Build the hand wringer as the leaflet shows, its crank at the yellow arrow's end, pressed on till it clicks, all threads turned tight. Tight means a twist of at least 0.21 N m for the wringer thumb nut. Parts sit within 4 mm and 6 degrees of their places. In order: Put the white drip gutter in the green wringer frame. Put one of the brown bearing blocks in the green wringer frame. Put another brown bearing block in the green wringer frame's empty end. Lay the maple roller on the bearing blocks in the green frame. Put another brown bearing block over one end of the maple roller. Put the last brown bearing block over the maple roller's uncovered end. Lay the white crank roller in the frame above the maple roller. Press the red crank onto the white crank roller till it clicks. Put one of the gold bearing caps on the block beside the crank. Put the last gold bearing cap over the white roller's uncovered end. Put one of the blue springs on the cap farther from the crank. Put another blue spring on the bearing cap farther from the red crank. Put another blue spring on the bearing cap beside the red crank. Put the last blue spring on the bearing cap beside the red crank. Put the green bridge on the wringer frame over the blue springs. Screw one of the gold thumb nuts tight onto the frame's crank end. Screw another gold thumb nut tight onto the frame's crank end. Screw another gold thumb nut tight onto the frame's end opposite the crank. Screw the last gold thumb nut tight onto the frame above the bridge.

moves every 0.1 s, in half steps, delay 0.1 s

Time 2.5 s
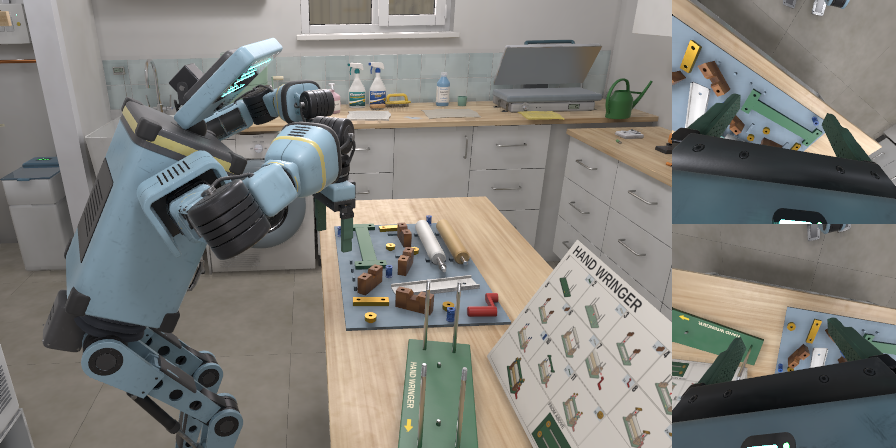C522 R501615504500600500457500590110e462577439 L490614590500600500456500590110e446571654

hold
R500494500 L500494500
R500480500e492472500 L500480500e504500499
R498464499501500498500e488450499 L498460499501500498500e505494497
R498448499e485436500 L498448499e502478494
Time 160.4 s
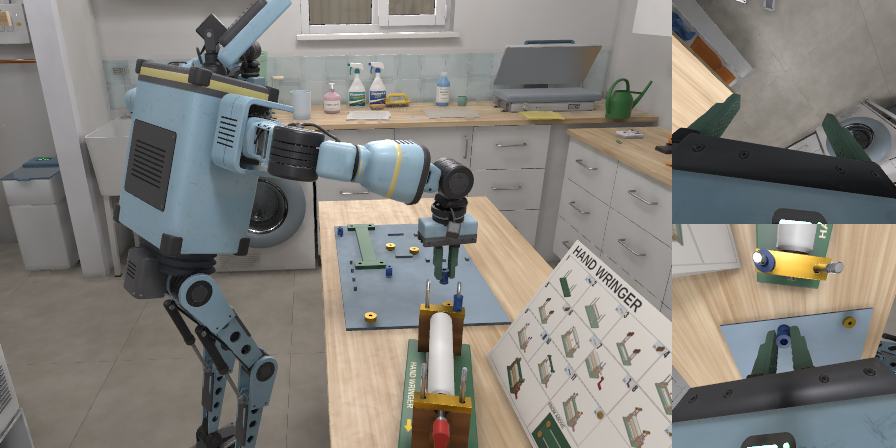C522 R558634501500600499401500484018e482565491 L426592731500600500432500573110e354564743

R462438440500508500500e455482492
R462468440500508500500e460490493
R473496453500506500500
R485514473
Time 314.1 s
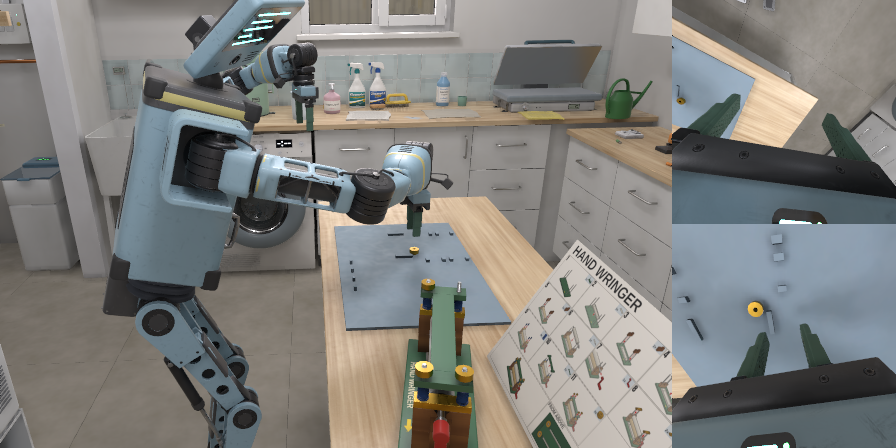C522 R554650594499600499524499403042e519598523 L476592675500600500467500594110e415564715

R504528553502466499500
R504530524502484499500
R503522505
R502508501
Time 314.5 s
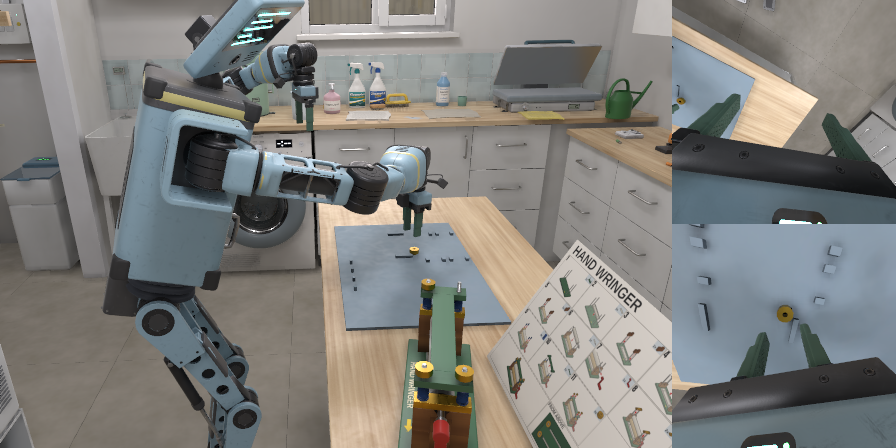C522 R554656604500600499544499410042e517598537 L476592675500600500467500594110e415564715

hold
hold
R504512499500500500500
R507528498500498500500
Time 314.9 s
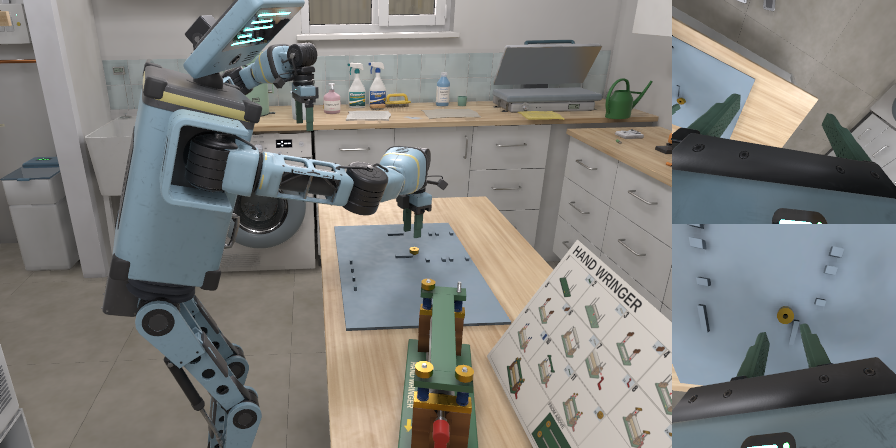C522 R554656604500600499544499410042e517598537 L476592675500600500467500594110e415564715

R508540500
R510542501500498500500
R506540500
R502536499
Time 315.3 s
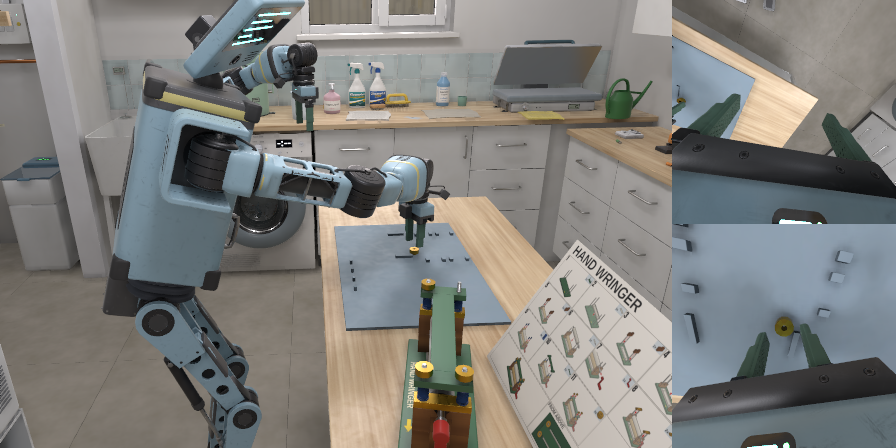C522 R556665604500600499545499411042e515601539 L476592675500600500467500594110e415564715

R501530498
R500522500
R500514500
hold
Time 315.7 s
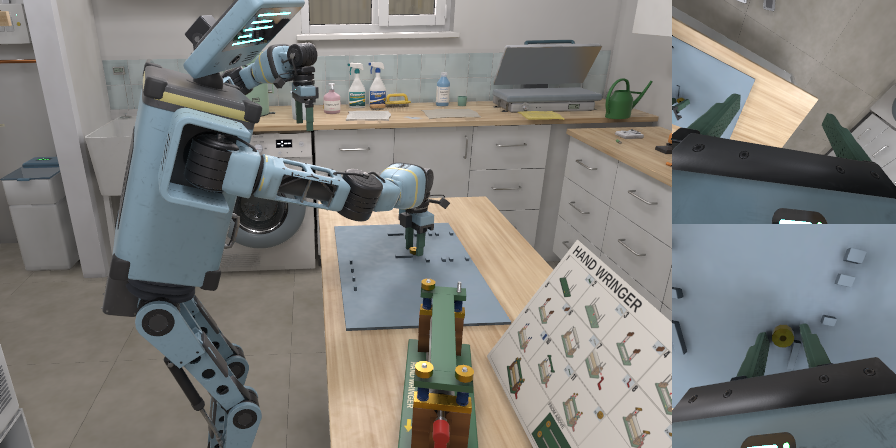C522 R556671604500600499545499411042e513604541 L476592675500600500467500594110e415564715

hold
R500498500500500500460
R500498500500500500460
R500500500500500500467
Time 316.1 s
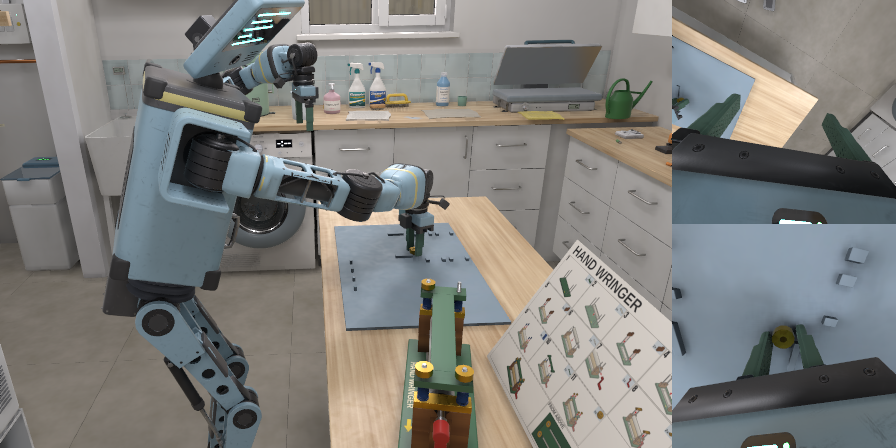C522 R556671604500600499545499411028e513604541 L476592675500600500467500594110e415564715

hold
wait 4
R500482500
R501464496500496500500
R502452476500482500500
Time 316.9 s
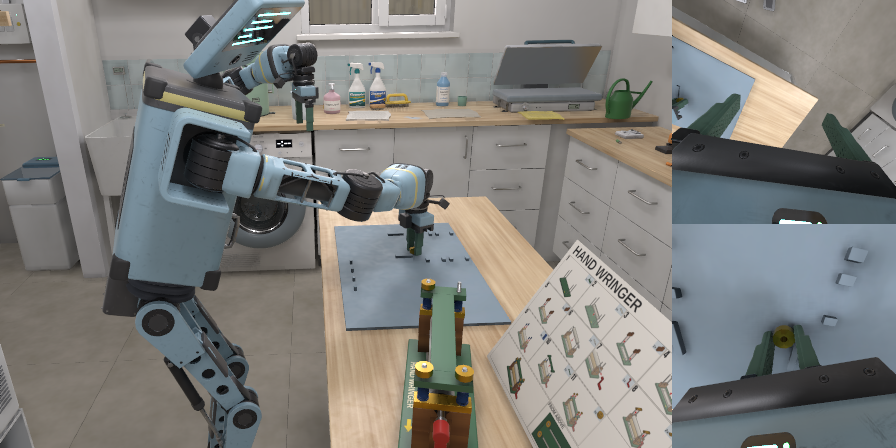C522 R556670604500600499545499411027e514603541 L476592675500600500467500594110e415564715

R502452449500466500500
R505452422500450500500
R505452404500438500500
R506452396499432502500
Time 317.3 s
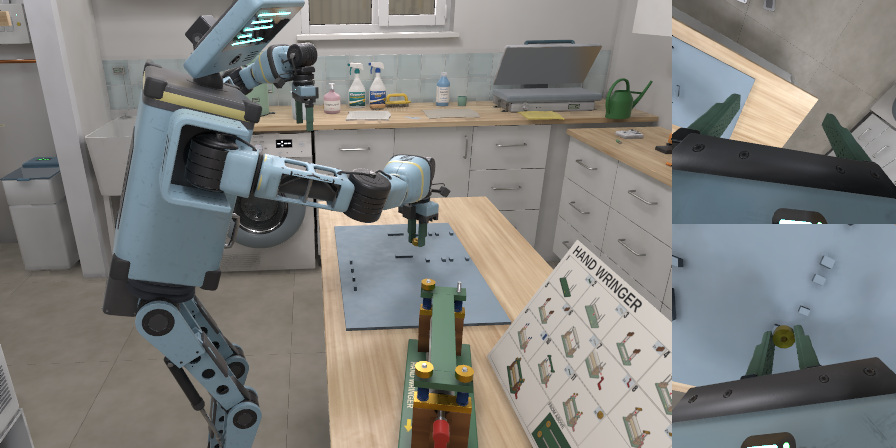C522 R557659594501600499565499424027e518599527 L476592675500600500467500594110e415564715

R505450391499428502500
R505450389499426502500
R505450389499426502500
R507448390500426500500
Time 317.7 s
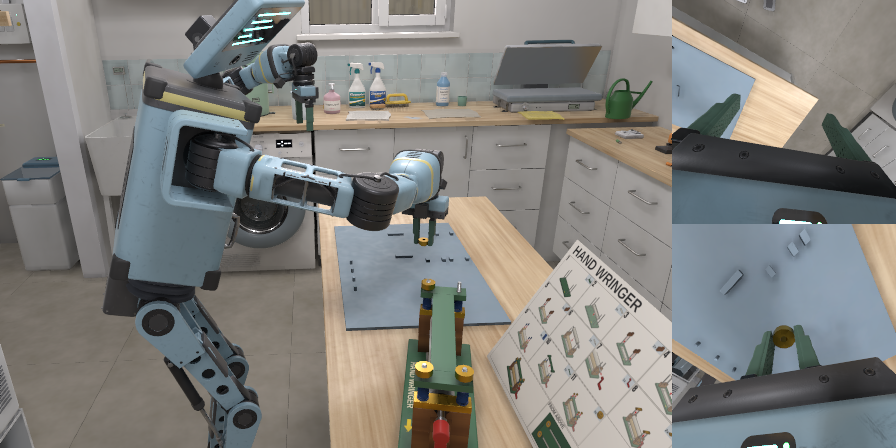C522 R558649571501600500594499467027e520594504 L476592675500600500467500594110e415564715

R507448390502426501500
R505448389499426502500
R505448389499428502500
R507450392500428500500
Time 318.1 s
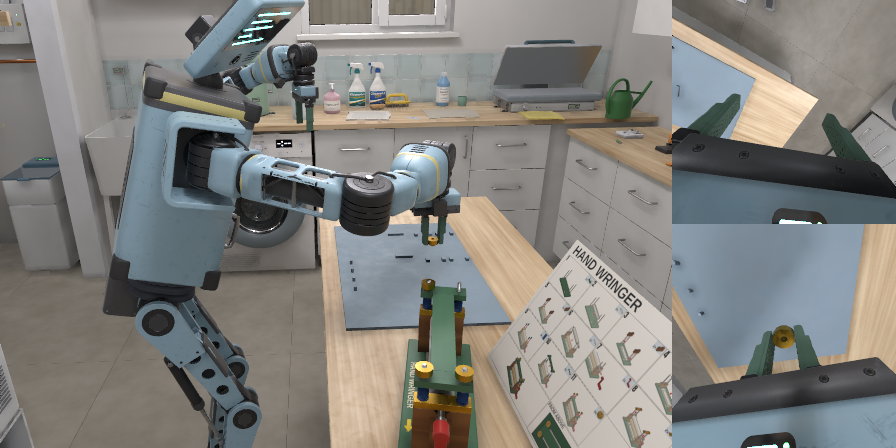C522 R560638547500600500598500521027e516588484 L476592675500600500467500594110e415564715

R507450390500426500500
R505454391498426499500
R505460391498426499500
R507468392498426499500
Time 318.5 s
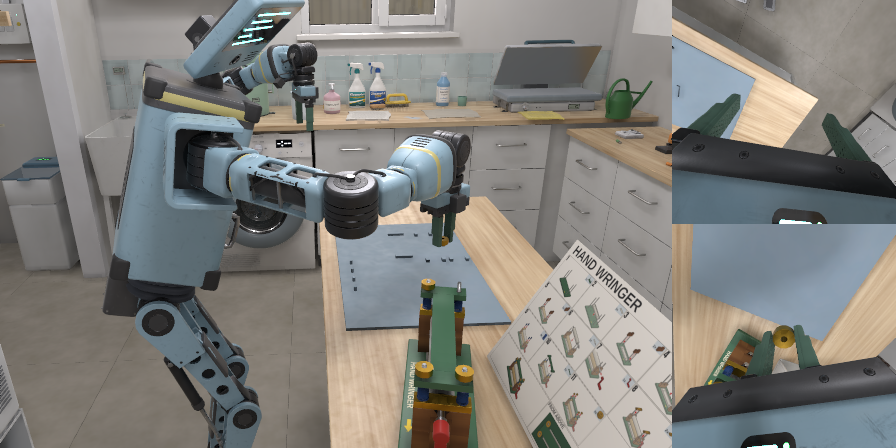C522 R561627524500600500573500569027e508582468 L476592675500600500467500594110e415564715

R507478390500428500500
R507488392500428500500
R506494396498430499500
R504498410498438499500e472490472
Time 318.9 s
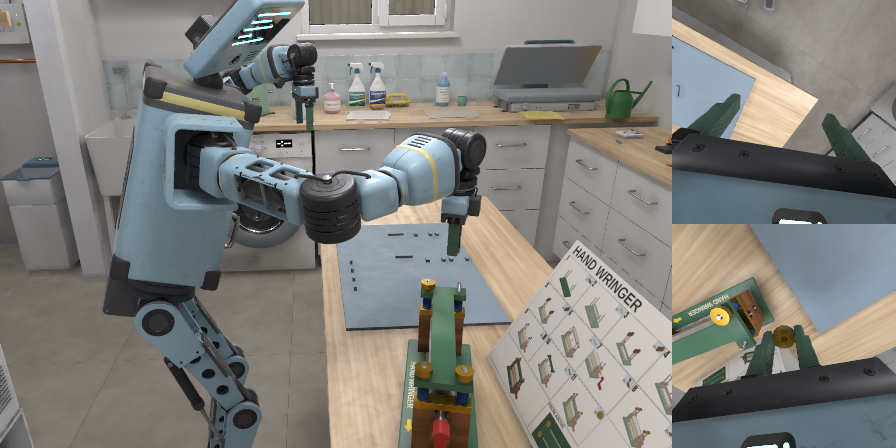C522 R563622500500600500527500596027e499580457 L476592675500600500467500594110e415564715

R504502426498450499500e475488477
R504510449498466499500
R503516474498480499500
R503512490
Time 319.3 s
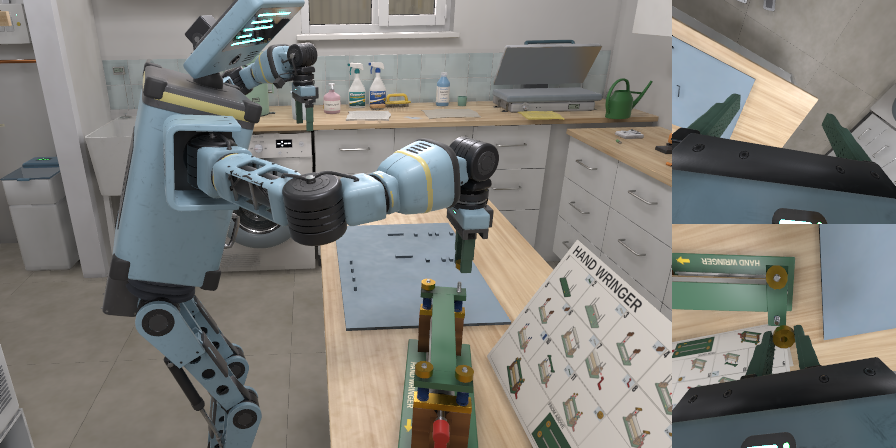C522 R564623483500600499488501599027e494578452 L476592675500600500467500594110e415564715

hold
hold
R498500499
hold
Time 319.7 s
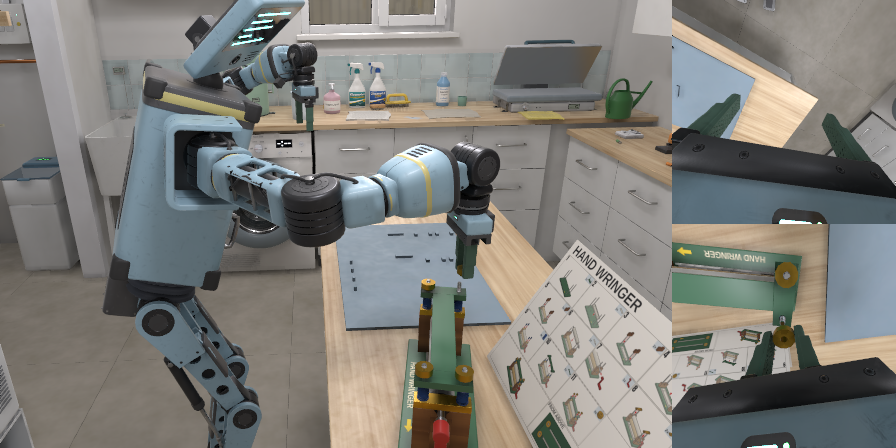C522 R564624483500600499486501599027e494578452 L476592675500600500467500594110e415564715

R496504499
R494506498
R494508498
R494508500502500501500
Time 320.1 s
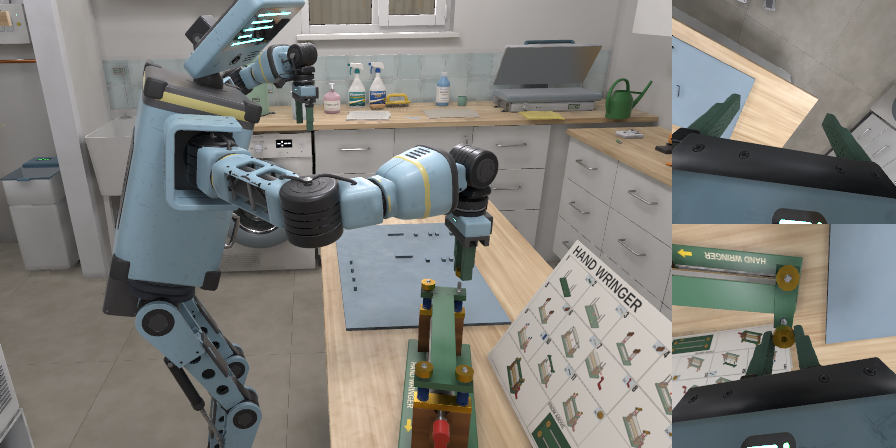C522 R563625482500600499486501599027e493578451 L476592675500600500467500594110e415564715

R494510500
R496510499
R498510499
R500512500
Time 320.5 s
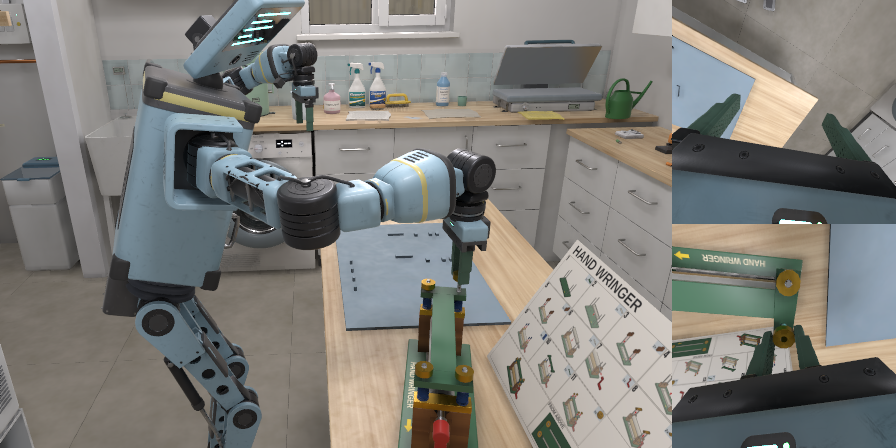C522 R562627482500600500486500599027e492579451 L476592675500600500467500594110e415564715

R500512500
R500512500
R500510500
R500510500
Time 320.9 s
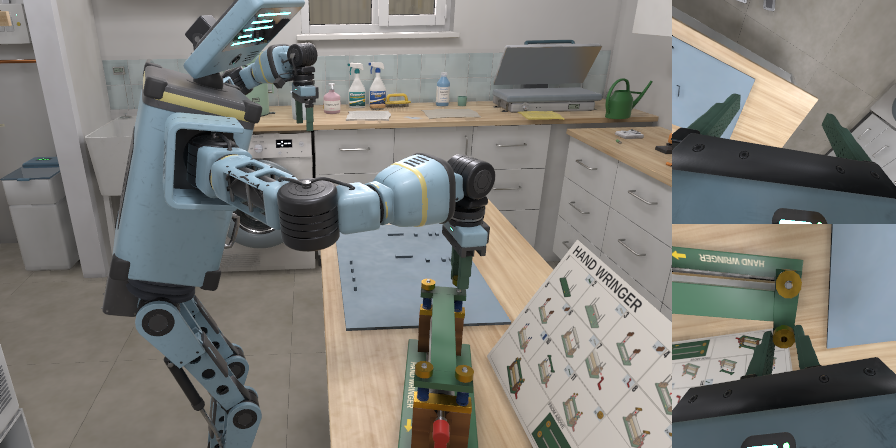C522 R562630482500600499486500599027e492579450 L476592675500600500467500594110e415564715

R500510500
R498510499
hold
R498502499
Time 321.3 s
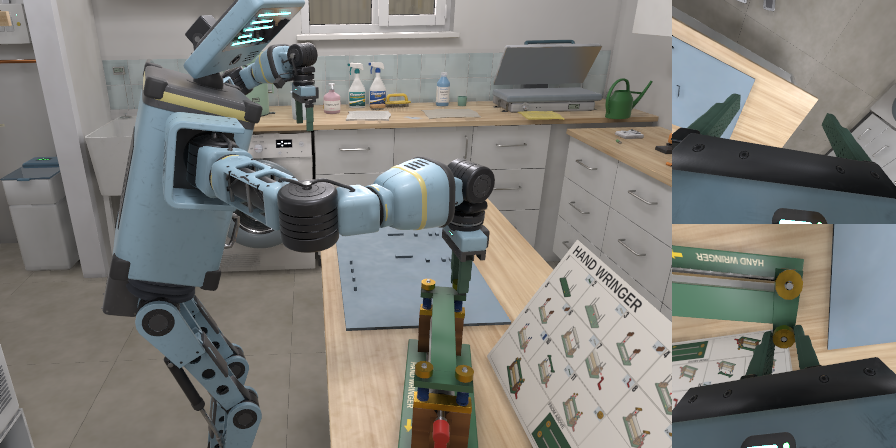C522 R562632482500600500486500599027e492580450 L476592675500600500467500594110e415564715

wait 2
R498502499500524500500
R498502499500552500500
R498502499500578500500
R498502499499598502500
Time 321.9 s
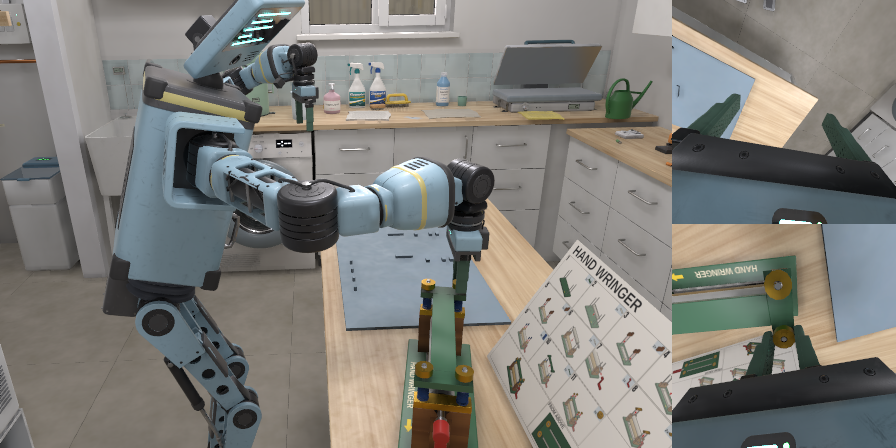C522 R562632482500600500511500599027e491580450 L476592675500600500467500594110e415564715

R498502499499608502500
R498502499500610500500
R498502499500610500500
R498502499502610501500
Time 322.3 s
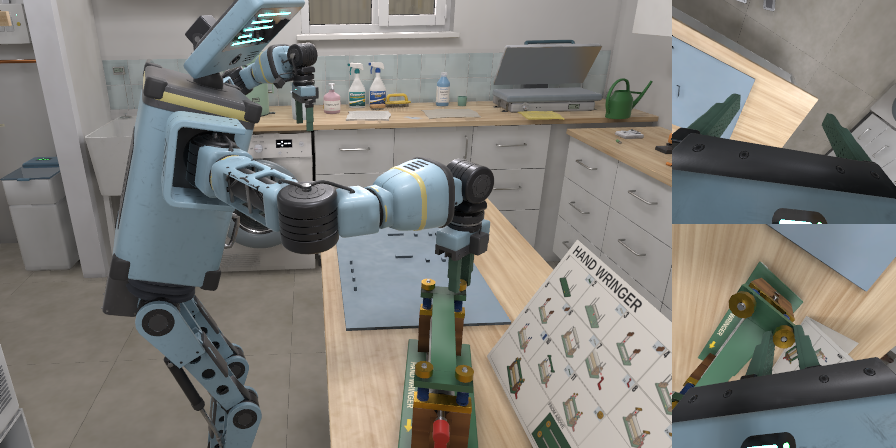C522 R562632482500600499579500562027e491581450 L476592675500600500467500594110e415564715

R498502499502608501500e502498501
R498502499501608502500
R498502499500608500500
R498502499500608500500
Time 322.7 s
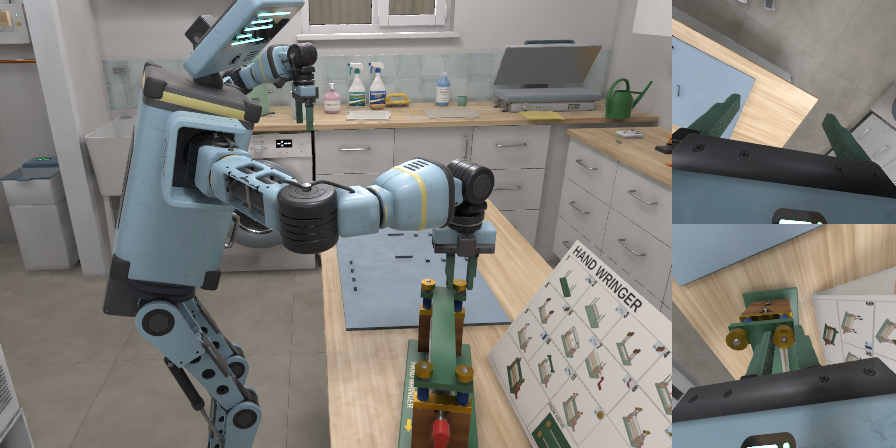C522 R562632482500600499599500486027e492581450 L476592675500600500467500594110e415564715

R498502499501610502500
R500502500499610502500e500494500
R500502500500608500500
R500502500502608501500
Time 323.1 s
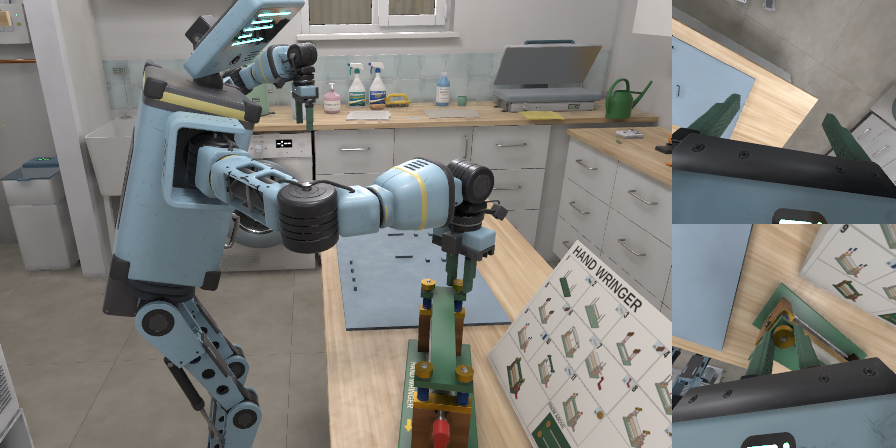C522 R562632482500600499557499418027e492580450 L476592675500600500467500594110e415564715

R498502499502608501500
R500502500500608500500
R500502500501610502500
R500502500502608501500
